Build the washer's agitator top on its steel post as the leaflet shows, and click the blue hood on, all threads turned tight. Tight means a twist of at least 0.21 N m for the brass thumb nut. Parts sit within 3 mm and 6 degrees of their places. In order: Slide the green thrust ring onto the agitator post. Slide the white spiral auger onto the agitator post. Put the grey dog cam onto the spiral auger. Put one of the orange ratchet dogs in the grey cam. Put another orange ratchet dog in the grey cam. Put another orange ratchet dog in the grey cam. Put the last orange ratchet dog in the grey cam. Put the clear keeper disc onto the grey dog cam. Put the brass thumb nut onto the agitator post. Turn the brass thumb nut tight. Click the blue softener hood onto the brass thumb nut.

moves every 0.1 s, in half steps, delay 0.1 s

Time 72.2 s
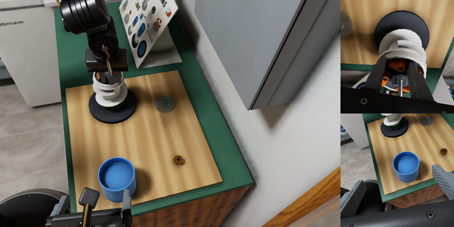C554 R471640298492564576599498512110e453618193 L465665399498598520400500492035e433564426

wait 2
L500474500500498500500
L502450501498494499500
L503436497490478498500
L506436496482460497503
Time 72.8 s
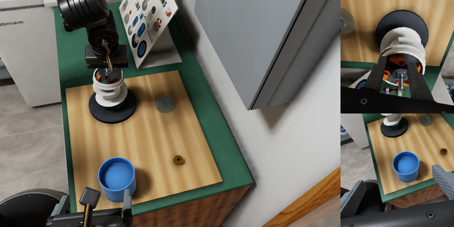C554 R471640298492564576599498512110e453618193 L465660399498598519400500490035e431561426

L522438500479448493500
L537444504478444491505
L556466506479444489500e484506524
L569488507481446488500
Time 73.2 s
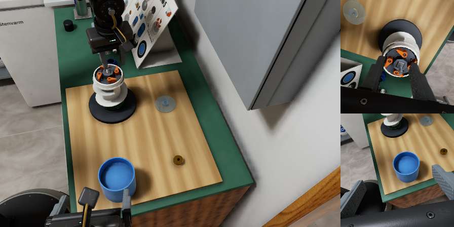C554 R471640298492564576599498512110e453618193 L469646398499600504410500456040e423559433

L572508508482446486500
L574522509482444482503
L573534513484444481500
L568540513487444479500
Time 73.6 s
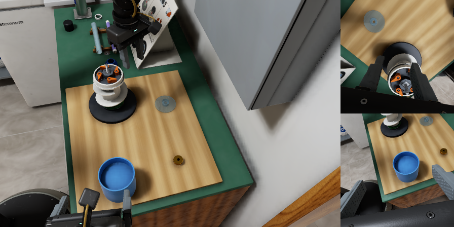C554 R471640298492564576599498512110e453618193 L486648400512599490439500420043e425567439

L563548511490444477500
L559554509491442475503
L550558510494444474500e518542509
L543562511497444475500
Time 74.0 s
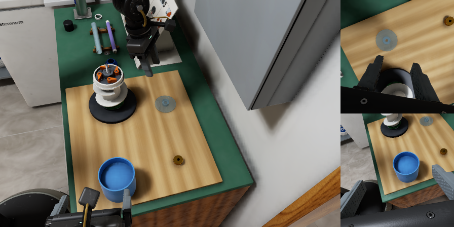C554 R471640298492565576599498512110e453618193 L498657403529595492472500404046e428575442

L537566511500444474500
L530568510502444473500
L524568510504446474500
L518570509508446475500
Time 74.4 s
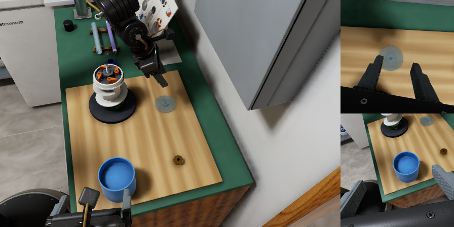C554 R471640298492565576599498512110e453618193 L507670406547588507514500401046e434584440

L513570510510446476500
L510568508511448479500e561552419
L503564508512452481500e557552413
L500554506513458484500
